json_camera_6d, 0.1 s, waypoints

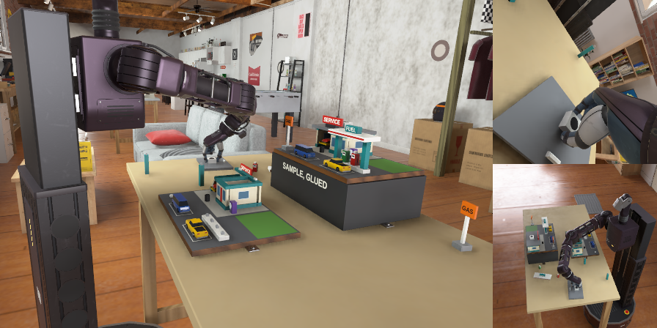R -131 -18 1330, -11 87 48, -95 5 -30, 17, tips 13 18 105, 13 59 106, 5 36 62, -8 34 55, -18 33 50. Base. Camera 1187, 3 -97 -25
{"arm": {"position": [-0.131, -0.018, 1.330], "rotation": [0.285, 0.488, -0.825, -0.952, 0.046, -0.301], "gripper": 0.017, "thumb": [0.013, 0.018, 0.105], "index": [0.013, 0.059, 0.106], "middle": [0.005, 0.036, 0.062], "ring": [-0.008, 0.034, 0.055], "little": [-0.018, 0.033, 0.050]}, "base": [0.000, 0.000, 0.000]}

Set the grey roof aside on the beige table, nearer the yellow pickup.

{"arm": {"position": [-0.130, -0.018, 1.330], "rotation": [0.288, 0.486, -0.825, -0.951, 0.047, -0.305], "gripper": 0.000, "thumb": [0.014, 0.031, 0.102], "index": [0.015, 0.043, 0.102], "middle": [0.005, 0.036, 0.060], "ring": [-0.008, 0.034, 0.053], "little": [-0.018, 0.033, 0.049]}, "base": [0.000, 0.000, 0.000]}
